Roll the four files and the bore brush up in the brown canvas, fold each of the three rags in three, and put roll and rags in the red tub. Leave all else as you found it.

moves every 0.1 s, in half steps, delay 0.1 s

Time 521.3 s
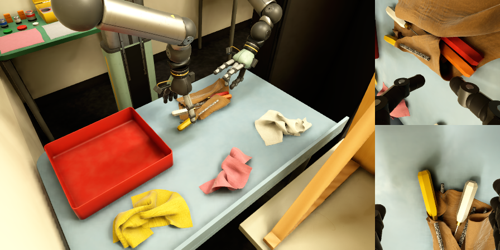C544 R493652432500600500443500582126t500425645i523573647m500573647r477573647e443545391 L543655471450574455555567550030t500524645i523397629m500477646r477397629e552575567

R497500498501500498500t500510500i500491500m500490500r500491500 L497500498t500499500i500500501m500501500r500499500
R497502498501498498500t500510500i500490500m500489500r500490500 L497502498500502500500
R497504498501498498500t500508500i500489500m500489500r500489500 L497502498500504500500t500492498i500503502m500510497r500502502
R499504497501498498500t500507500i500489500m500490500r500489500 L497502498500504500500t500499501i500500499m500500501r500499500
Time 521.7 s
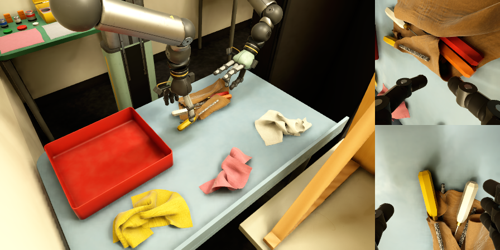C544 R493652432500600501442500582107t500436645i523562647m500561647r477562647e442546391 L543655470450574456556567549025t500522645i523397629m500480646r477398629e552576566

R499504494503498499500t500506500i500489500m500489500r500489500 L498502496500504500500t500496499i500499499m500505499r500500501
R498504496503498499500t500506500i500489500m500489500r500489500 L496504495500506500500t500502501i500498498m500496502r500499499
R498506496502496497500t500507500i500489500m500489500r500489500 L496504495500506500500
R499506494502496497500t500508499i500489500m500489500r500489500 L496504495501506498500i500496496r500499499
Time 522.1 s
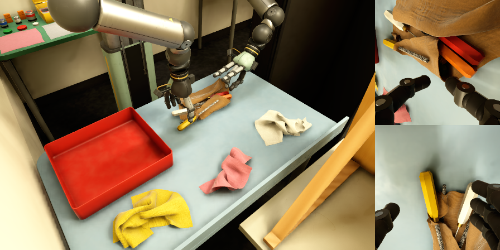C544 R494653431501600502441499581087t500443646i523549647m500548647r477549647e441546391 L542656470448574458557567547017t500519644i523402633m500484646r477398629e553576563

R499506494503498499500t500509499i500488500m500489500r500488500 L496506495501506498500i500496497r500498498
R499506494504496498500t500510500i500488500m500488500r500488500 L497504493500508500500
R499506494t500510500i500488500m500488500r500488500 L496506495500508500500i500496496r500497497
R499506494504496498500t500510500i500494500m500495500r500494500 L496506492500506500500i500497497r500496496
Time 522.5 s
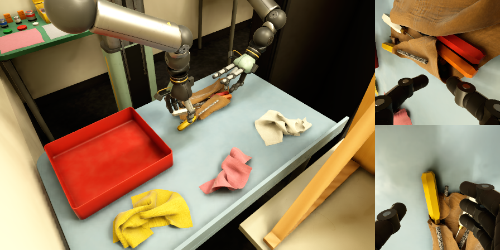C544 R494655430502600504439498579065t500452645i523535647m500535647r477535647e439546390 L542658468446574461560567544021t500520645i523400632m500481647r477400632e555577559

R499506494504496498500t500510500i500495500m500495500r500495500 L496506495500506500500r500496496
R499506494502496497500t500511500i500496500m500496500r500496500 L496504495500506500500
R499506494t500511500 L496504495500506500500
R498506496503498499500t500501500 L497504493498506499500
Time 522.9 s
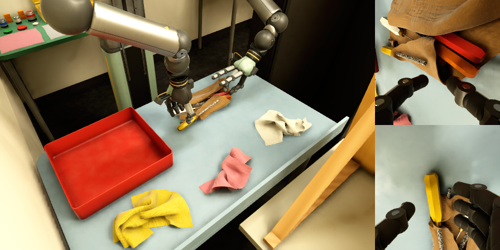C544 R494657428504600507436497577044t500464645i523527647m500527647r477527647e438547390 L542659467444574464562567541021t500520645i523398629m500481647r477400632e555578555

R498506496504496498500t500506499i500496499m500496499r500496499 L497504493498506499500
R498506496t500503500i500499500m500499500r500499500 L496504495500506500500
R499504494501498498500t500506500 L498504496501506498500e512494482
R498504496501498498500t500503500i500499500m500499500r500499500 L497502498e515490484
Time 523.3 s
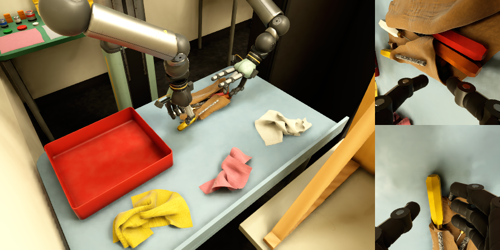C544 R494659427505599509434496575036t500470645i523524646m500524647r477524647e436547389 L542661466442574466564567538021t500520645i523398629m500481647r477400632e556578552

R498502496501498498500t500508498i500496499m500496499r500496499 L498502499500504500500
R498502499503498499500t500502500i500501500m500501500r500501500 L497502498
L496500499500502500500
R497500501
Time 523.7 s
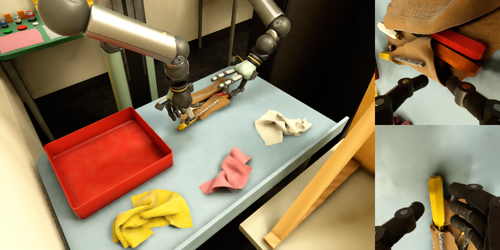C544 R495659427505599510433496574031t500475644i523523646m500523646r477523646e436547389 L541662465441574467565567536021t500520645i523398629m500481647r477400632e558577550

L498498499
hold
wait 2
R497506501 L494504498
R497516501 L488508497
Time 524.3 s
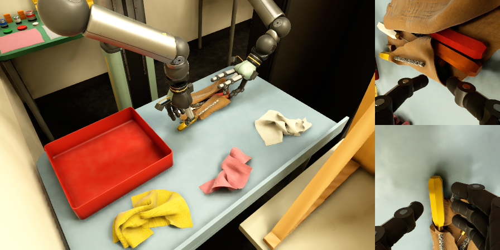C544 R495660427505599511433496574033t500473645i523525647m500525647r477525647e436547389 L541662465441574468565567536021t500520645i523398629m500481647r477400632e558577549

R497522501 L484510495
R497524501 L484510495
R497520501 L484506495
R499516502 L484502495
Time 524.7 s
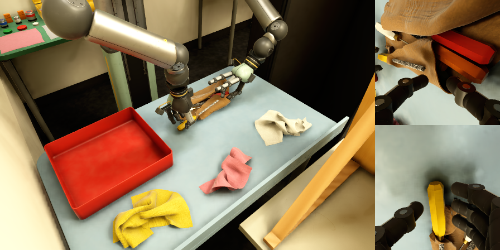C544 R494665426505599511433495574033t500473645i523525647m500525647r477525647e436550391 L539664464441574468565567536021t500520645i523398629m500481647r477400632e557578548

R499514502 L486500493
R497512501 L486498493
R498508499 L489498495
R498504499 L489498498
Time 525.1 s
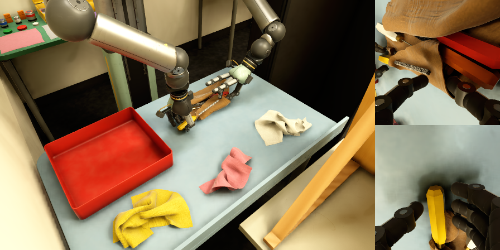C544 R495668427505599511433495574033t500473645i523525647m500525647r477525647e437552392 L536664462441574468565567536022t500520645i523398629m500481647r477400632e556579547

hold
Lt500501500
hold
hold
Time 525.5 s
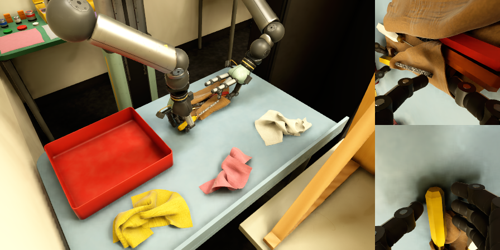C544 R495668426505599511433496574033t500473645i523525647m500525647r477525647e437552392 L535664462441574468565567536022t500521645i523398629m500481647r477400632e555579547

hold
hold
hold
hold
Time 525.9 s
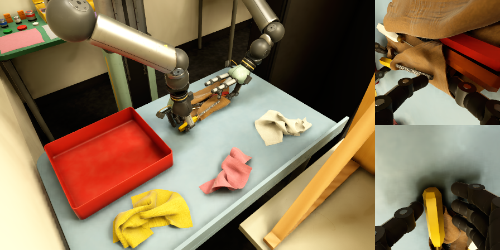C544 R495668426505599511433496574033t500473645i523525647m500525647r477525647e437552392 L535664462441574468565567536022t500521645i523398629m500481647r477400632e555579547

hold
R499500502t500502500i500498500m500498500r500498500
R502500501t500505500i500495500m500495500r500495500 L496498499
R503498502t500505500m500495500r500495500 L494496498
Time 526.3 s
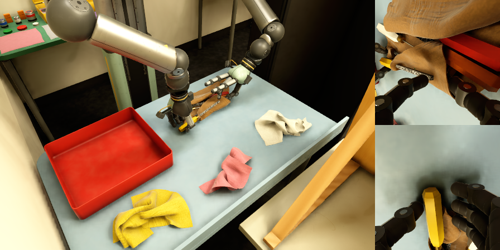C544 R495668426505599510433496574032t500474645i523524647m500524647r477524647e437552392 L535664462441574468565567536022t500521645i523398629m500481647r477400632e555579547

R503498502t500505500i500495500m500495500r500495500 L494496498t500499500
R502498501t500505500i500495500m500495500r500495500 L494496498t500499500
R502498501t500505500i500495500m500495500r500495500
Rt500505500i500495500m500495500r500495500
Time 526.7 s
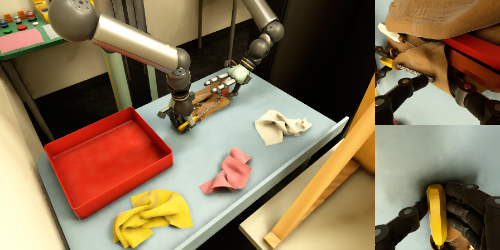C544 R496668427505599510433496574022t500479645i523519647m500519647r477519647e438552393 L535664461441574468565567536023t500522645i523398629m500481647r477400632e555580547

Rt500501500i500495500m500494500r500494500
Ri500500499m500499500r500494500
Rt500505498i500497499m500497499r500497499
Rt500514495i500493498m500493497r500494497 Lt500498500
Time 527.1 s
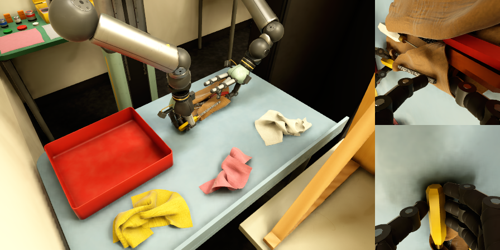C544 R496668427505599511433496574018t500480646i523516647m500515647r477515648e438552393 L535664461441574468565567536023t500521645i523398629m500481647r477400632e555580547

Rt500522491i500489496m500489495r500490495
R497500501t500523490i500488496m500488495r500489495 Lt500498499
hold
R498500499
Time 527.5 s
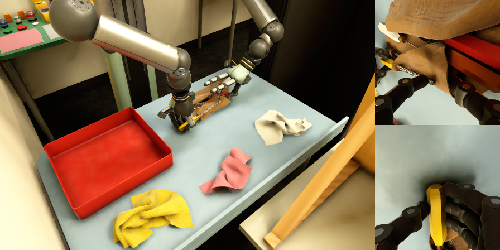C544 R496668427505599511433496574014t500482645i523515647m500515647r477514647e438552393 L535664461441574468565567536022t500521645i523398629m500481647r477400632e555580547

hold
hold
R497500501 Lt500501500
hold
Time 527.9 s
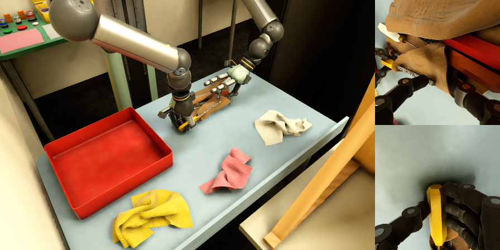C544 R496668427505599510433496574014t500483645i523515647m500515647r477514647e438552393 L535664461441574468565567536021t500520644i523398629m500481647r477400632e555580547

hold
hold
hold
R495498497
R492498494
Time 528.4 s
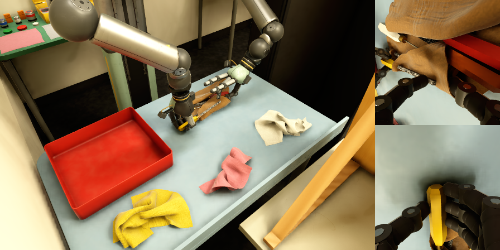C544 R496668427505599510433496574014t500483645i523515647m500515647r477514647e438552393 L534664461441574468565567536022t500521645i523398629m500481647r477400632e555580547

R487498491
R485496490e492490490
R487496491
R490496493
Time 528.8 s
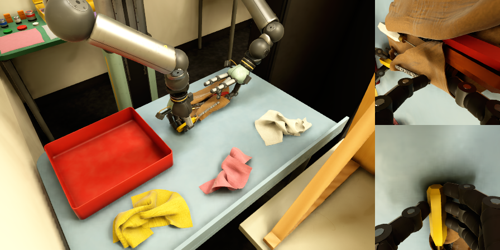C544 R494668425505599510433496574014t500483645i523515647m500515647r477514647e437551392 L534664461441574468565567536022t500521645i523398629m500481647r477400632e555580547

hold
hold
hold
L494498498
L489498495
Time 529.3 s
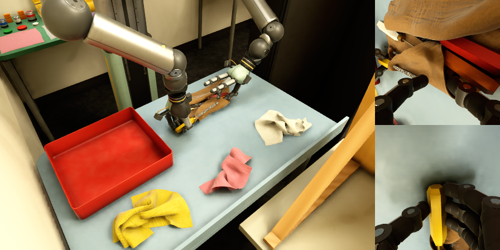C544 R493668424505599510433496574014t500483645i523515647m500515647r477514647e436551391 L535664461441574468565567536022t500521645i523398629m500481647r477400632e555580548

L486500493
L486500493
hold
hold
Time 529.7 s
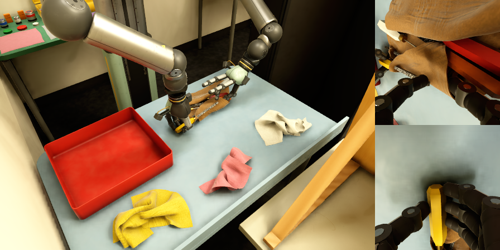C544 R493668424505599510433496574014t500483645i523515647m500515647r477514647e436551391 L533664460441574468565567536022t500521645i523398629m500481647r477400632e554581547

hold
Lt500500501
Lt500501500m500504500r500497497
Lm500505500
Lm500505500
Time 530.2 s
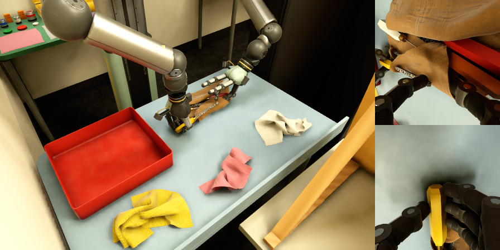C544 R493668424505599510433496574014t500483645i523515647m500515647r477514647e436551391 L532664460441574468565567536022t500521645i523398629m500482647r477400632e554581547

Lm500505500r500497497
Lm500505500
Lm500505500
Lm500505500
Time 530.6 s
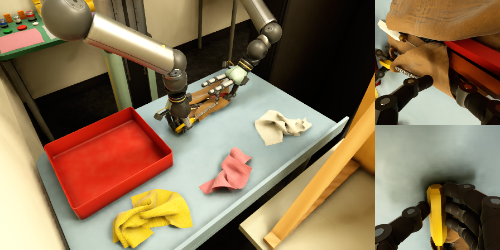C544 R493668424505599510433496574014t500483645i523515647m500515647r477514647e436551391 L532664460441574468565567536017t500522645i523398629m500488647r477401632e554581547

Lm500505500
Lm500506500
Lm500506499
Lm500506499
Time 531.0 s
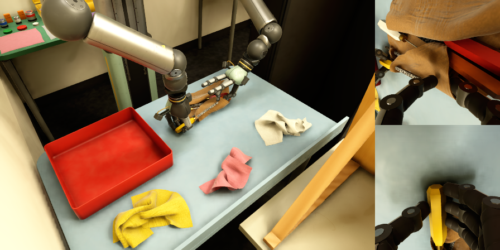C544 R493668424505599510433496574014t500483645i523515647m500515647r477514647e436551391 L532664460441574468565567536012t500522645i523398629m500493647r477401633e554581547

Lt500497500m500504498
Lt500490497i500504503m500513493r500499499
Lt500484494i500506505m500521487r500501501
Lt500489496i500506505m500512493r500503502
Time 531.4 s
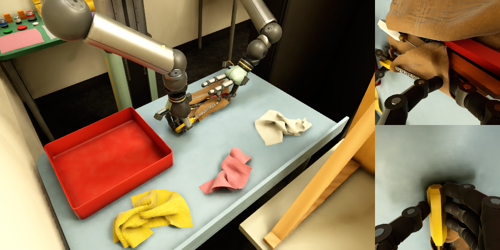C544 R493668424505599510433496574014t500483645i523515647m500515647r477514647e436551391 L532664460441574468565567536001t500520644i523399630m500501644r477401633e554581547

Lt500494498i500505504m500506497
Lt500496499i500505504m500503499r500501500
Li500503502r500502501
Li500501501
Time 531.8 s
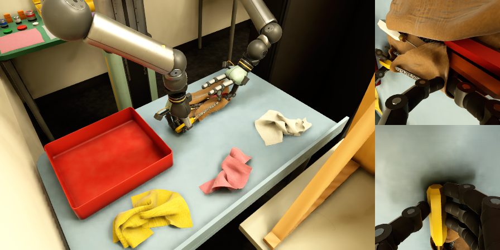C544 R493668424505599510433496574014t500483645i523515647m500515647r477514647e436551391 L532664460441574468565567536001t500519644i523405635m500501644r477405635e554581547

Lm500504498r500501501
Li500499499
Lr500499500
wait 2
Lr500497498
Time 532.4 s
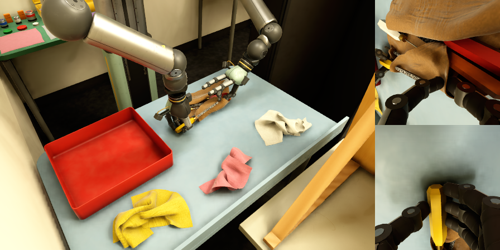C544 R493668424505599510433496574014t500483645i523515647m500515647r477514647e436551391 L532664460441574468565567536001t500519644i523406636m500501645r477405635e554581547

Li500499500
hold
hold
Li500500499
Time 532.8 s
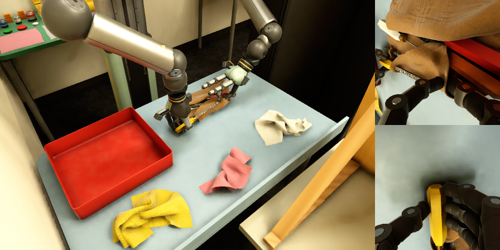C544 R493668424505599510433496574014t500483645i523515647m500515647r477514647e436551391 L532664460441574468565567536001t500519644i523404635m500501645r477404635e554581547

Li500498499
Li500499499
R496498499 Li500501500
L501496503i500502501
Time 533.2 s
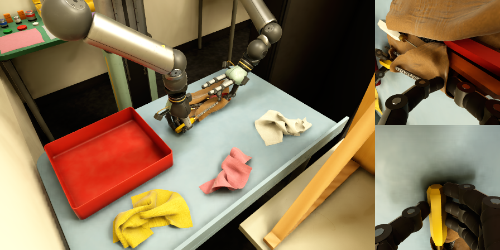C544 R493668424505599510433496574014t500483645i523515647m500515647r477514647e436551391 L532664460441574468565567536001t500519644i523404634m500501645r477404635e554581547

R495498497 L504496505
R492498494 L506496509t500495498m500506497
R488498492 L511498512t500494498i500501501m500507497r500499499
R487498491 L514496514t500493498i500502502m500508496
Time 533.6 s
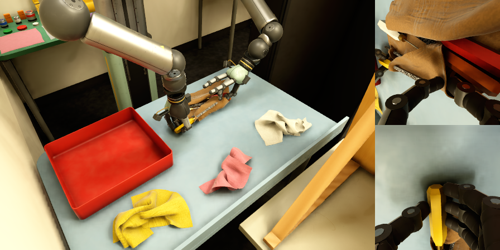C544 R492668423505599511433496574014t500483645i523515647m500515647r477514647e435550391 L534664461441574468565567536001t500519644i523406635m500501645r477404635e555580548

R485498490 L516496515t500492498i500503502m500510495r500500499
R484498487 L517496518t500492498i500503502m500512494r500499499
R481498485 L518496519t500492497i500503502m500515492r500499499
R481498485 L518496519t500492497i500503502m500517491r500498499
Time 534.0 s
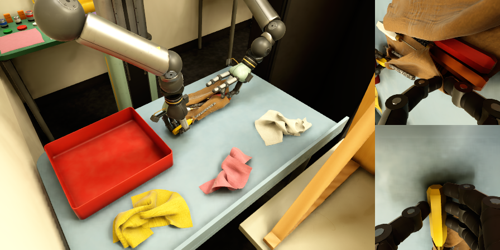C544 R490667421506599511433496574014t500483645i523515647m500515647r477515647e433550389 L537663464441574467565567535000t500515644i523409638m500499646r477407637e556579549

R479498484 L520496520t500491496i500503502m500519490
R482498483 L522496522503498495500t500490496i500503502m500520489r500499499
R484498485 L521496519504498493500t500489496i500503502m500521488
R481498485 L521496519507498490500t500488495i500503502m500521487r500502501
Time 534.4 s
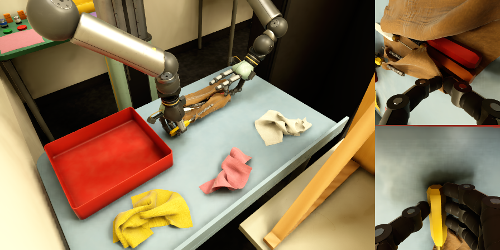C544 R488667419506599511433496574014t500483645i523515647m500515647r477515647e430549388 L540663467442575468566566537000t500515644i523412640m500500646r477406637e557577551

R481498485 L521494519508496488500t500487494i500503502m500523486r500504502
R482498483 L521494519509496487500t500486494i500503501m500523486r500505503
R482498483 L519496518510496485500t500485493i500503501m500524485r500506504
R483500486 L518496517508496484500t500484493i500503501m500525484r500507504
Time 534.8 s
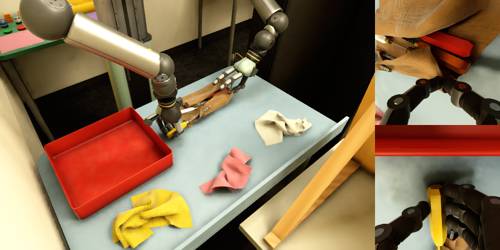C544 R486667417506599511433496574014t500483645i523515647m500515647r477515647e428548387 L544662470448580470569560540000t500515644i523415642m500501646r477410639e559575554

R486500488 L514496514507496486500t500483492i500502501m500526482
R488498492 L509498511507498490500t500482491i500502501m500527481r500504502
R490498493 L504500508504498493500i500503502m500528480r500504502
L504498505t500483491i500503502m500529480r500504502
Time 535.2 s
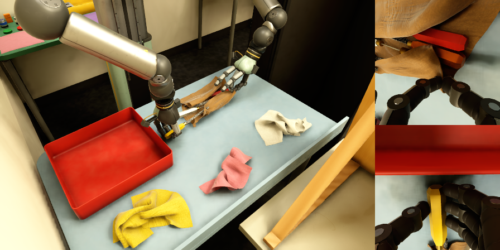C544 R483667415505599511433496574014t500483645i523515647m500515647r477515647e426548386 L547662472456586473573551545000t500513644i523418643m500501646r477417643e559574557

Lr500504502
Li500502501
Lt500483492r500502501
hold
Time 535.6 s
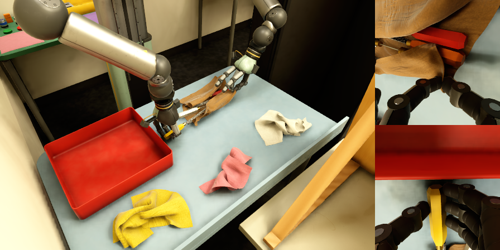C544 R483667415505599511433496574014t500483645i523515647m500515647r477515647e425547386 L547662473457586473573551546000t500513643i523421645m500501646r477421645e559573558

Li500501500
hold
Lr500501500
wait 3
R496498499 L503498502
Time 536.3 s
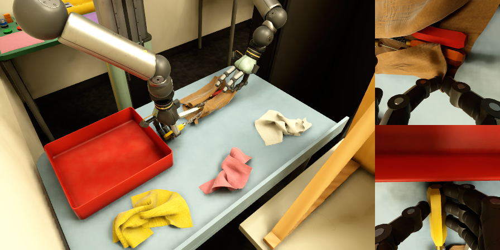C544 R483667414505599510433496574014t500483645i523515647m500515647r477514647e425547386 L547662473457586474573550546000t500513643i523422645m500501646r477423645e559573558

R494496498 L507498504
R495492497 L508498506
R495490497 L508498506
R495484497
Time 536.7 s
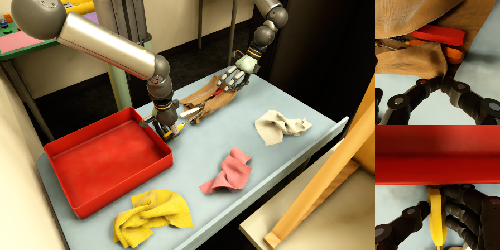C544 R482667414505599510433496574014t500483645i523515647m500515647r477514647e425547386 L548662473457586474573550546000t500513643i523422645m500501646r477423645e560573558

R495478497499500502500 L498498499
R496468495 L496498495
R498462496496500502500 L494498494
R498462496496500502500 L492498494
